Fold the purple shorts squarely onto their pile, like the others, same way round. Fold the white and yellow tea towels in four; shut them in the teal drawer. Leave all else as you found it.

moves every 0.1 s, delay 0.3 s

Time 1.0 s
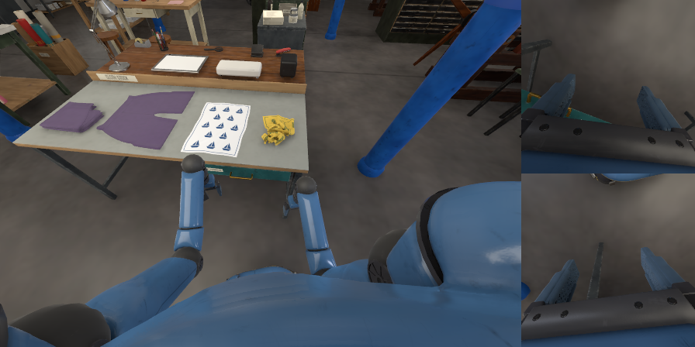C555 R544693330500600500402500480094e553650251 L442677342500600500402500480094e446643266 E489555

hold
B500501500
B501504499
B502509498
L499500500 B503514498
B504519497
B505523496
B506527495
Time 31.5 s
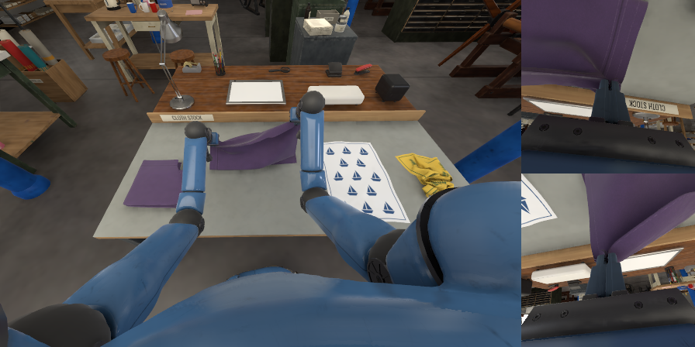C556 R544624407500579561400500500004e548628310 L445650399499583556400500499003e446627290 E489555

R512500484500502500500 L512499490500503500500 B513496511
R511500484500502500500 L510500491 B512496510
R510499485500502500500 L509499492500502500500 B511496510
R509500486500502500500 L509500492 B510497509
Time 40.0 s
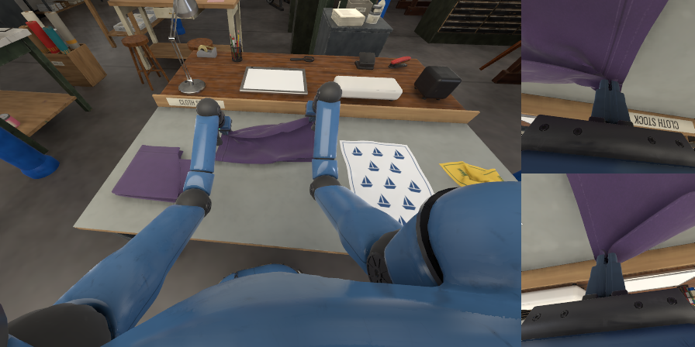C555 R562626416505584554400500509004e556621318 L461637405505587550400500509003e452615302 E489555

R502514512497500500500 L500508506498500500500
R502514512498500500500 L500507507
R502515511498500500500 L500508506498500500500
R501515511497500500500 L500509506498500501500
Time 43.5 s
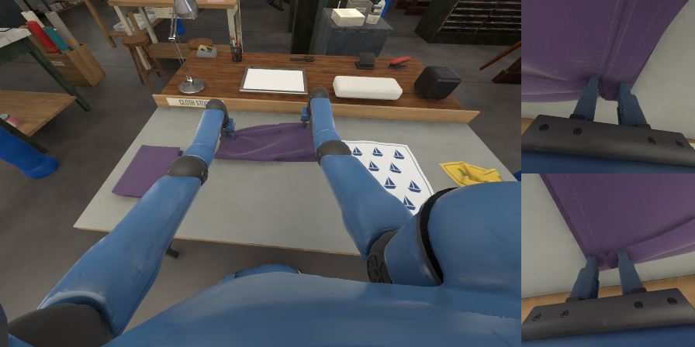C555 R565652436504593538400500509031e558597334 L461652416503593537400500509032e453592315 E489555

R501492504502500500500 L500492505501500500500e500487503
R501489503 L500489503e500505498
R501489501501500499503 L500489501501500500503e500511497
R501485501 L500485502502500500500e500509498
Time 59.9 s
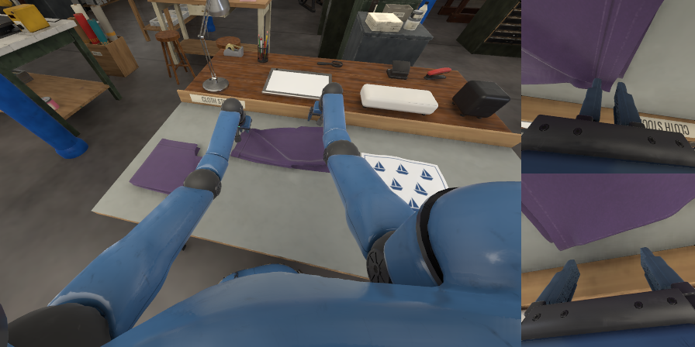C555 R580645438510590542402500522092e563597334 L482644416511587548402500522022e462601310 E489555

L499514494495500501503
L500511496497500501500
L500507498498500501500
L500503499
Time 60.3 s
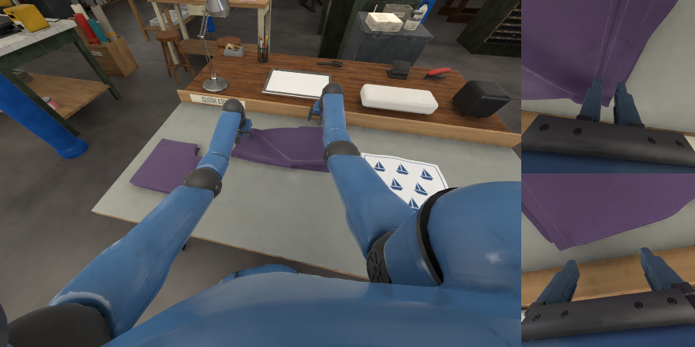C555 R580645438510590542402500522092e564597334 L482648412509591540402500522022e462600310 E489555

hold
L500500499
hold
hold
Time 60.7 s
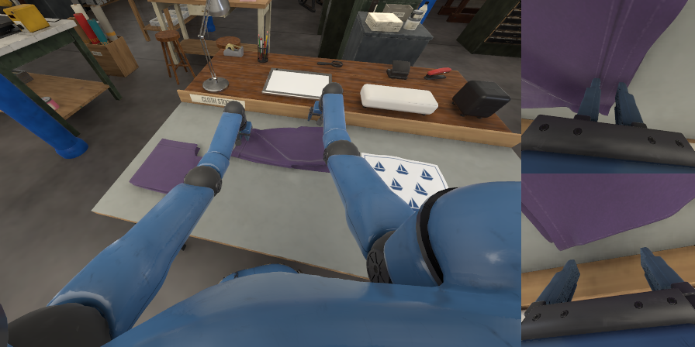C555 R580645438510590542402500522092e563597334 L482651411508593536402500522025e462599311 E489555

L500500500500500500497
L499500500500500500508
hold
L500499500
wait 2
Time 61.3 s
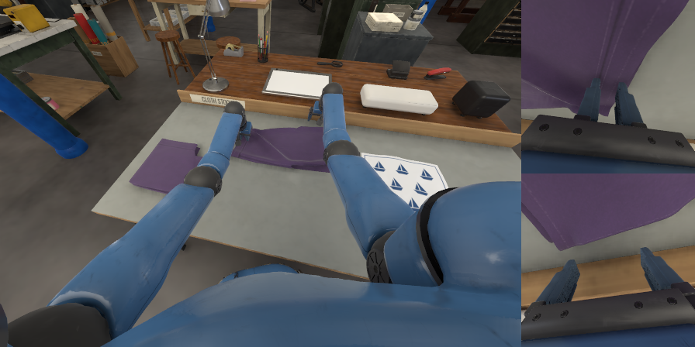C555 R580645438510590542402500522092e564597334 L482652411508593536402500522025e462599311 E489555

L500500500
L500501500
L500501500
hold
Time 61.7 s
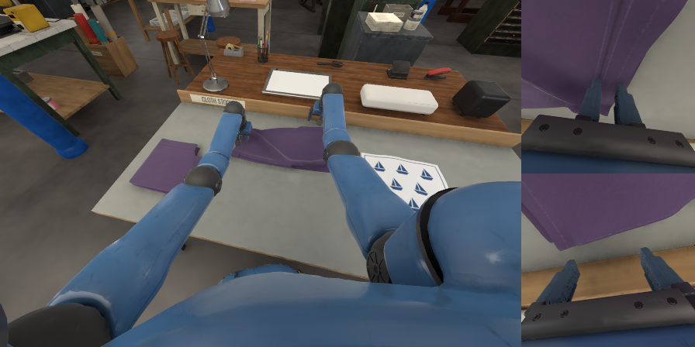C555 R580645438510590542402500522092e563597334 L482652411508593536402500522023e462599311 E489555

L500500500
hold
L500500500
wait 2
L500500499
L499500498
L499500496
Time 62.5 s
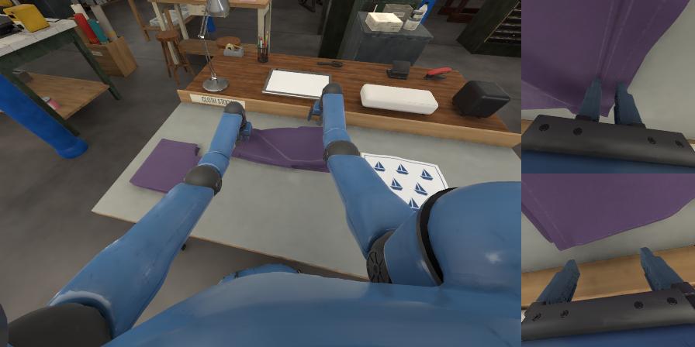C555 R580645438510590542402500522092e564597334 L482652411508593536402500522023e462598311 E489555

L498500494
L498500493
L497499493500500499500
L497499492
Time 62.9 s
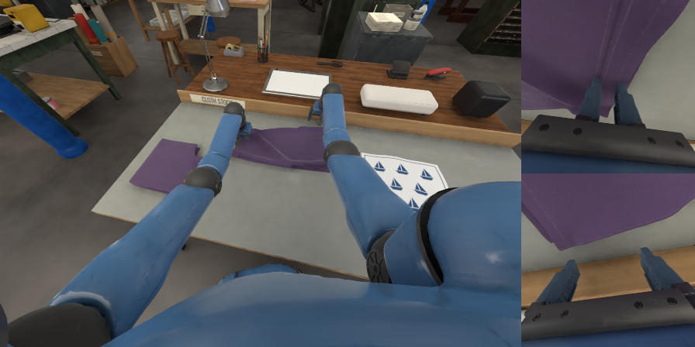C555 R580645438510590542402500522092e563597334 L482652410508593537402500522023e462600310 E489555

L497500492
L498500493
L498500494
L499500496
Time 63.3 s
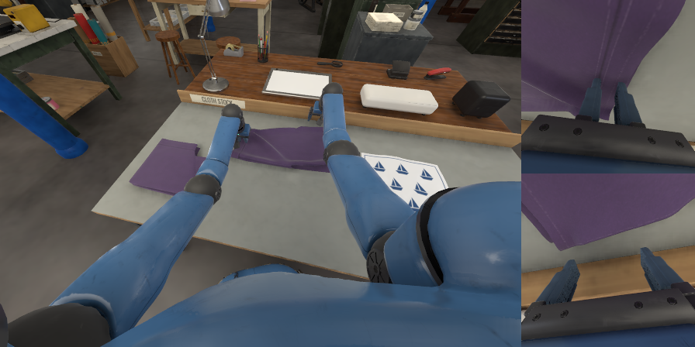C555 R580645438510590542402500522092e564597334 L481652407509593537402500522023e461606307 E489555

L499500498
hold
hold
hold
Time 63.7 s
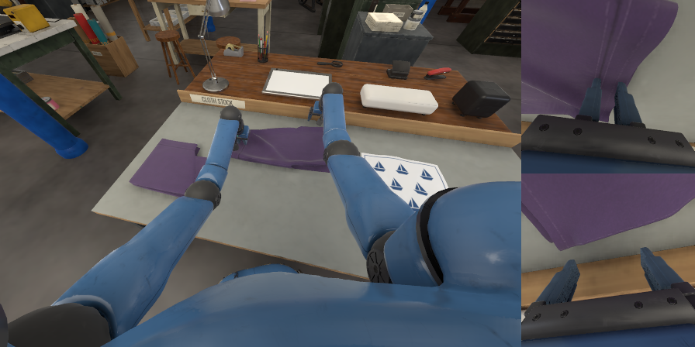C555 R580645438510590542402500522092e564597334 L480652405509593537402500522023e461609305 E489555

L500499499
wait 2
L500500499500501500500
hold
L499500497
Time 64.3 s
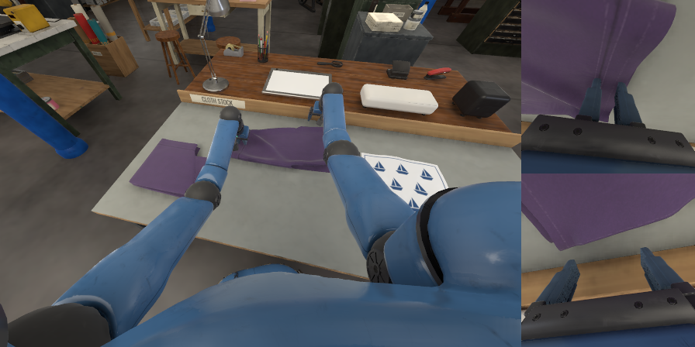C555 R580645438510590542402500522092e564597334 L480652404509593537402500522023e460609305 E489555

L498500495
L497501493
L497500492
L497500492
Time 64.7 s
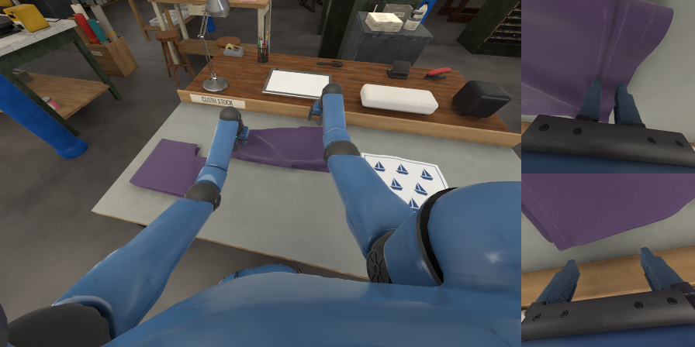C555 R580645438510590542402500522092e563597334 L479652403509593536403500523023e460610304 E489555

L497499492
L498498494
L499495497
L500492498
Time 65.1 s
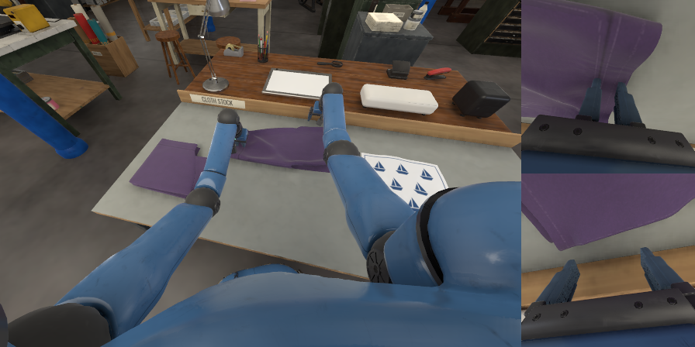C555 R580645438510590542402500522092e564597334 L478652400509593536403500523023e459614302 E489555

L500491498
L501491499499500501500
L501492499
L502492499499500500500
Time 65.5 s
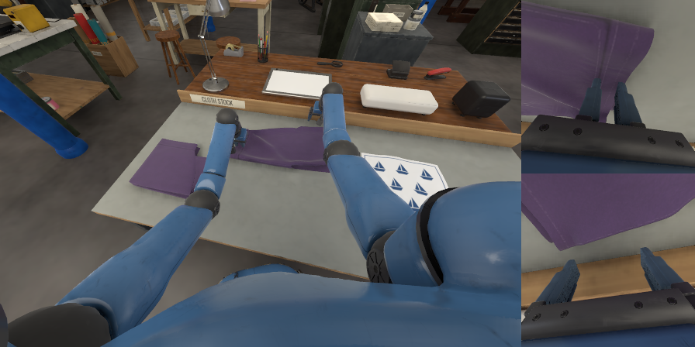C555 R580645438510590542402500522092e564597334 L478650399509593536403500523023e459615301 E489555

L502491499499500500500
L502491500499500500500
L503492500499500500500
L503493499
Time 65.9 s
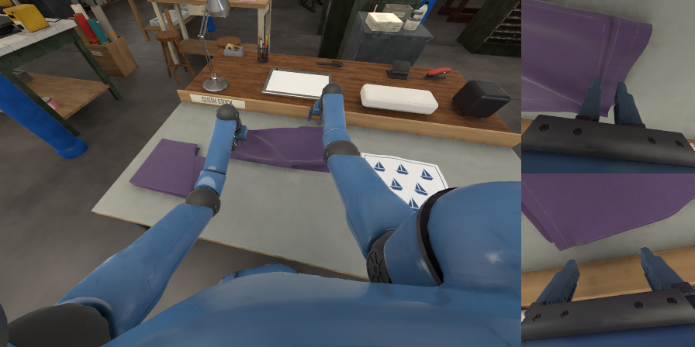C555 R580645438510590542402500522092e563597334 L478646398508593535403500523023e460614302 E489555

L502494500
L501496500
L501497500499500500500
hold
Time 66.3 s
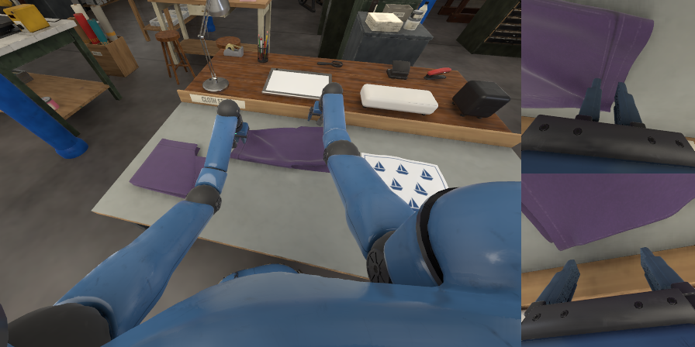C555 R580645438510590542402500522092e564597334 L479644398508594534403500523023e460612303 E489555

hold
hold
R499499499 L502500498500500500503
R497499499 L505500497500500501505
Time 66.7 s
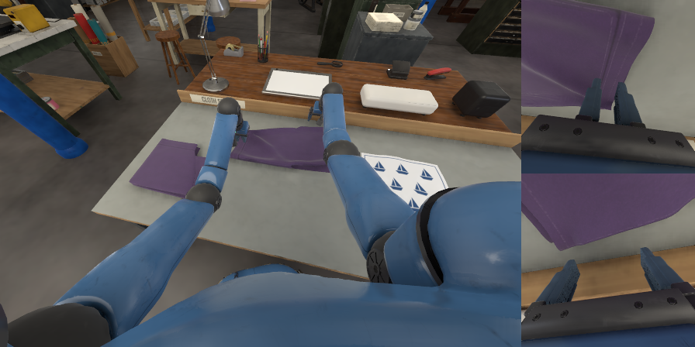C555 R580645438510590542402500522092e564597334 L480642398508594533403500523023e461611304 E489555

R493499498499500500500 L510500495499500501500
R491499496498500501497 L515500493498500500510
R488499495498500501500 L520500491498500500500
R485499495497500501500 L524500490498500501505
R484498495497500500500 L525500490497500501500
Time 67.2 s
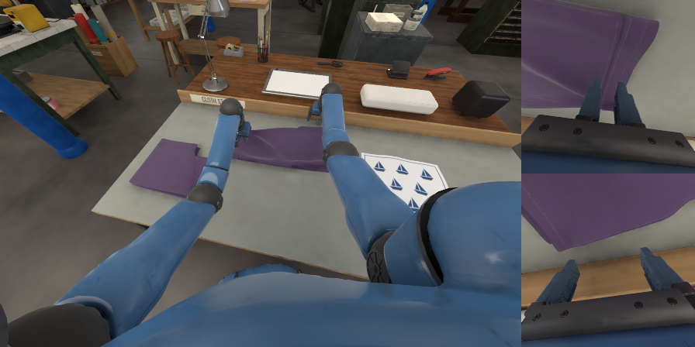C555 R578645437510590542402500522092e563597334 L482643397507594533403500523025e462611303 E489555

R485498494497500500500 L524499490497500501505
R485499494496500501494 L524500489497500500500
R486499495496500501492 L524500490497499500505
R486499495497500501500 L523500491497500501500
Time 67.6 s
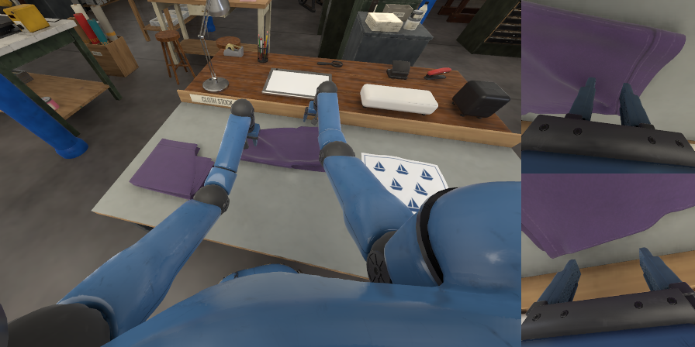C555 R573644435509592539402500522089e560598333 L491643394507595530403500523038e467610303 E489555

R486500494497500501497 L522500490497500501505
R487500494497500501500 L521501490497500501500
R488499495496500501497 L522500491497500500505
R488499495496500501500 L521500492497500500500
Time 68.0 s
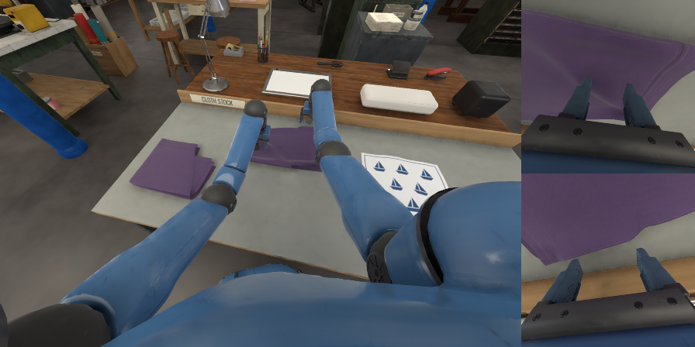C555 R566644433508594533402500522081e557597334 L503643389505597525403500522048e473608302 E489555

R488500495497500501500 L520500492497500501505
R488500495497500501500 L519500492497500501500
R489500495497500501495 L519500492498500500506
R490500495497500501500 L519501493498500500500
